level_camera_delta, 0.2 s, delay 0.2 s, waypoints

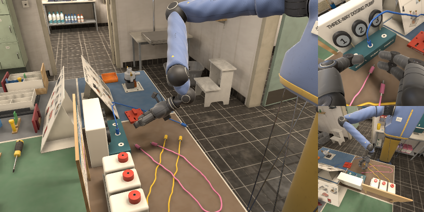R -96 637 961, -80 59 10, 31 27 91, 34, tips 0 -29 159, 15 28 160, -15 28 160. Base. Camera 764, 0 49 87, 100 0 0

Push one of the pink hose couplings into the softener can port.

R520495495464531476501t500500500i500500500m500501500 B500500500
